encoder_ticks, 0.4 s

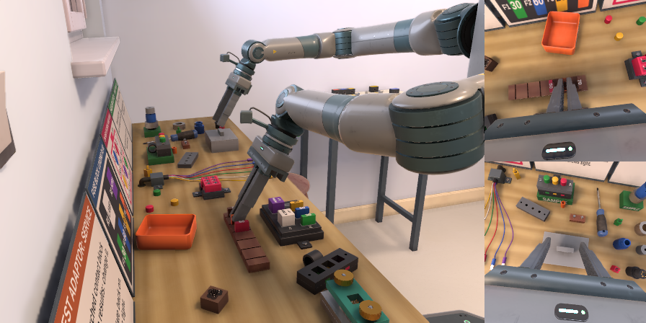R joints 66 73 -68 86 -100 59 7, 687 -588 95, 50 6 -86, 10 -99 -1, 72. L joints 79 15 -93 95 -132 84 90, 704 5 35, 50 6 -86, 11 -99 0, 8. Torso joints 687. Camera 794 761 435, -13 -93 -34, -99 15 -3
2799,2877,1280,3030,907,2714,2130,72,2941,2216,989,3124,544,3005,3073,8,687

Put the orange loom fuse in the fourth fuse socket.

2799,2878,1280,3031,907,2714,2130,72,2963,2218,1004,3139,567,3027,3069,0,687
